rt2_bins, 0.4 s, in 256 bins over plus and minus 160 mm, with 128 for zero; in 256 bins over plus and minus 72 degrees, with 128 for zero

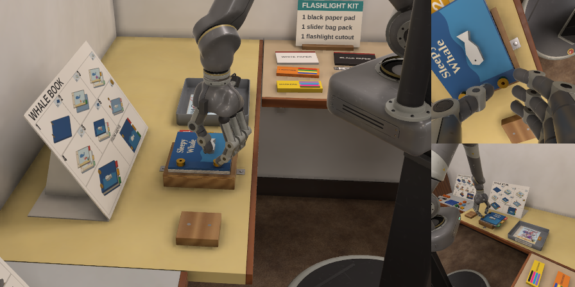R 280 379 104, 1 0 -100, -93 -38 0, 28, tips 0 -27 176, 30 24 178, 0 25 178, -30 25 178. Base. Camera -636 1039 804, 69 -50 -52, -59 -81 -1

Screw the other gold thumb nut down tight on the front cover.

0 128 128 119 128 128 128 208 128 128 128 128 128 128 128 128 128 128 128 128 128 128 128
